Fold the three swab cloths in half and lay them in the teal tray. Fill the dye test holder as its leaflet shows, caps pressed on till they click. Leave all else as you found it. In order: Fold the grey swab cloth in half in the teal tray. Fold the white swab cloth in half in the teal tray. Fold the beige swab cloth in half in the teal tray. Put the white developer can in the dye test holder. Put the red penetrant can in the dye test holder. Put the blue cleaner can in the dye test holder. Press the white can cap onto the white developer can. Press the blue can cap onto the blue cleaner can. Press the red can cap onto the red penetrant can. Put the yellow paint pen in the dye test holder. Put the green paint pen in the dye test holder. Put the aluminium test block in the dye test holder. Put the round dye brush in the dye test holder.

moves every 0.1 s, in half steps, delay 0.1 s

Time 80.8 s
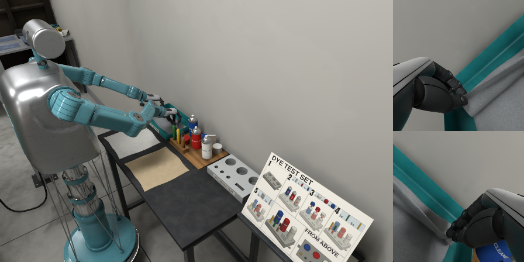C535 R460745619517598513580479557000t509547623i521543623m504559624e425684528 L432746661517598512420520444000t516449623i521435625m504436624e337675647

R488518486492500507500 L483518492494498508500
R487518488494500508500 L485518494495498506500
R490518487495500506500 L488518493495500506500
R491518488495500506500 L486518495497500508500
R493518490 L489516494498500506500
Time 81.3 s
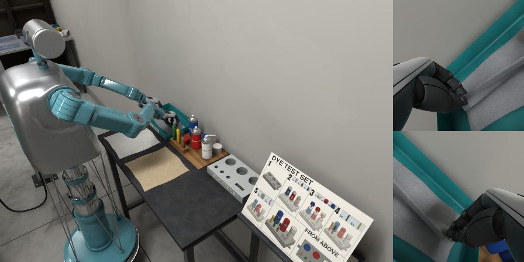C535 R457750617511599508581487557000t509547623i521543623m504559624e424685528 L429750659511599507419513443000t516449623i521435625m504436624e337676647

R492518491496500505500 L491516496496500505500
R493516492496500505500 L490514497
R495512494 L491512498498500503500
R496508495497500500500
L497504500
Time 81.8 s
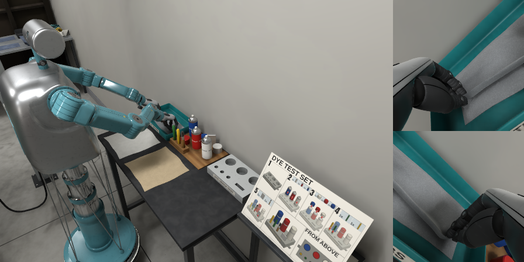C535 R455753615508600506581490558000t509547623i521543623m504559624e423686528 L427753657508600505418509443000t516449623i521435625m504436624e337677646

R502504497499500502500
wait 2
L498502503
Ri497484491 Lt500497499
Rt509517492i499493496m501496498 Lt499503500i499503499
R500502497t507496500i500509502m500503500 Lt499515502i499500500m500498501
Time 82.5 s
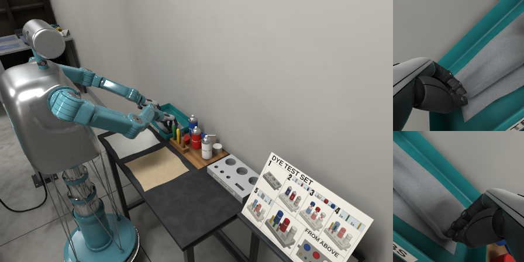C535 R455753615507600505581491558000t509547623i522543623m504559624e423686528 L427753657507600504418509443000t516450623i521436625m504436624e336677646

Rt506482502i500521503m500507501 Lt499520501i500498500
Rt506478502i498521503m500507501 Lt499520501m500498501
Rt507478502i498521500
Rt502491500i498509499 Lm500499500
Rt500498500i499503500 Lt500502500
